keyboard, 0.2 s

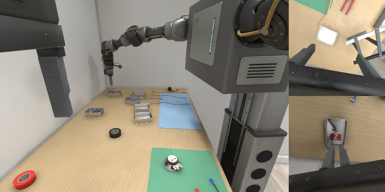R -275 328 1141, 0 100 0, 21 0 -98, 13. L -105 78 108, 0 100 0, 3 0 -100, 110. Base. Camera 433, -1 36 93, 100 3 0

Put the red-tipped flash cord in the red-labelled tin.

-
